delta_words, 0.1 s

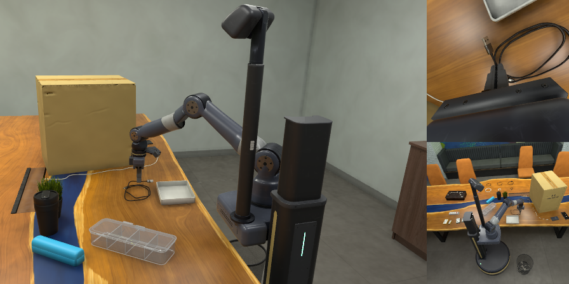R -311 697 1607, -1 100 -1, 12 -1 -99, 3. Camera 1491, 2 29 96, 100 -6 0

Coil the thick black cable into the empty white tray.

R down 3 away 1 close 3
